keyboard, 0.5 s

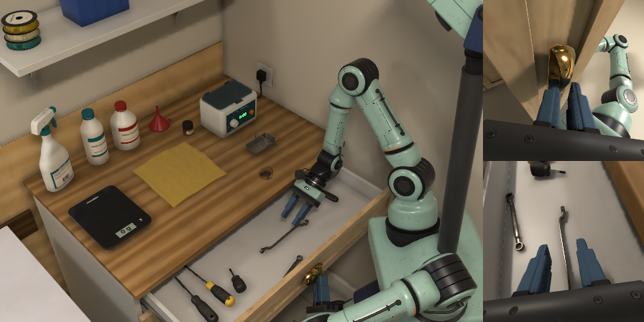R 154 1256 1135, -55 65 -53, -69 0 73, 36. L 231 1311 937, 0 -48 88, 43 -79 -43, 15. Camera 1329, 0 67 75, 100 0 0

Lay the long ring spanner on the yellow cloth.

R> a11 f45 s10 L> x15
